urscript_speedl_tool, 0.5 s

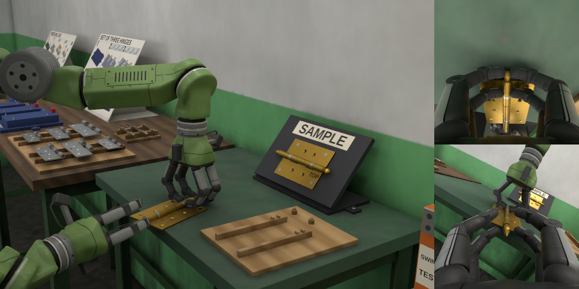R -156 393 881, 63 -6 77, 67 -45 -59, 24, tips 18 -20 146, 18 20 146, -18 20 147, -18 -20 147. L -54 415 987, -2 100 -3, 75 0 -66, 5, tips 18 11 130, 18 -10 130, -18 -11 130, -18 12 130. Base. Camera 415, 0 28 96, 100 0 0

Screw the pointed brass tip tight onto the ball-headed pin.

speedl(in_tool([-0.017, -0.030, -0.001, 0.15, 0.00, -2.03]), a=5) # right
rq_move(207) # right
set_thumb([0.000, 0.000, 0.000]) # right
set_index([0.000, 0.000, 0.000]) # right
set_middle([0.000, 0.000, 0.000]) # right
set_ring([0.000, 0.000, 0.000]) # right
speedl(in_tool([0.000, 0.000, 0.000, 0.00, 0.00, 0.00]), a=5) # left
rq_move(255) # left
set_thumb([0.000, 0.000, 0.000]) # left
set_index([0.000, 0.000, 0.000]) # left
set_middle([0.000, 0.000, 0.000]) # left
set_ring([0.000, 0.000, 0.000]) # left
set_base([0.000, 0.000, 0.000])
